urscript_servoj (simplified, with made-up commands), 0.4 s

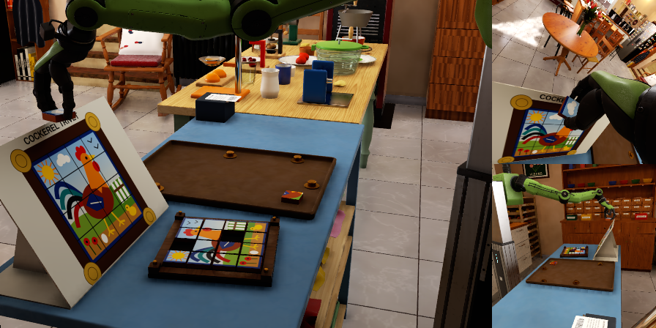R joints 52 47 36 -76 53, 515 -691 299, 1 5 -100, 4 -100 -5, 40, tips 15 19 124, 24 73 125, 6 73 126, -10 43 56. Torso joints 865. Base. Camera 1067 255 605, -70 -61 -37, -66 76 1
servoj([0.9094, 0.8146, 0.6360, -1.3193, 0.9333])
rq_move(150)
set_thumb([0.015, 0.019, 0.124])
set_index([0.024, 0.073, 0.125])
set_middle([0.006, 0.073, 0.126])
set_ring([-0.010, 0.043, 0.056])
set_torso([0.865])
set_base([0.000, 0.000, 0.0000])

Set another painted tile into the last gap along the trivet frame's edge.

servoj([0.7515, 0.7401, 0.7699, -1.6171, 1.3004])
rq_move(188)
set_thumb([0.015, 0.030, 0.122])
set_index([0.023, 0.067, 0.124])
set_middle([0.006, 0.067, 0.123])
set_base([0.000, 0.000, 0.0005])
